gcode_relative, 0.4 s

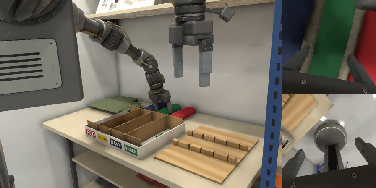R 383 -61 1151, 0 0 -100, 0 -100 0, 110. L 592 611 837, 31 20 -93, 53 -85 0, 82. Base. Camera 114 -545 1259, 28 92 -26, 95 -31 -6

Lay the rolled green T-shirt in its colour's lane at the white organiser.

T2 G91 G1 X-0.1 Y0.3 Z-11.4 A-0.2 B0.2 C-0.2 S42.4
